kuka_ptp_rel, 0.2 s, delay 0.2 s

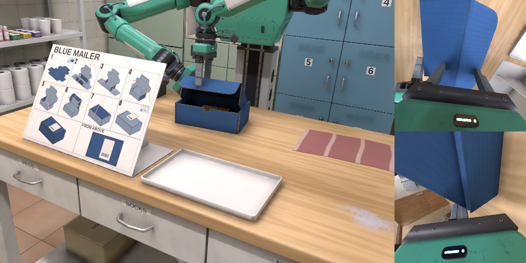R joints 62 52 -98 118 -78 26 38, 424 -56 60, -4 82 -57, 2 -57 -82, 0. L joints 108 10 -120 98 100 -62 -6, 552 -20 159, 9 1 -100, 100 4 9, 73. Torso joints 664. Base. Camera 1656 405 468, -86 -34 -39, -38 92 4

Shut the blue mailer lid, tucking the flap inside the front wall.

L: PTP_REL {A1 -1.60, A2 0.09, A3 0.97, A4 -1.79, A5 3.26, A6 -1.85, A7 -2.82}
L: GRIP(70.8)
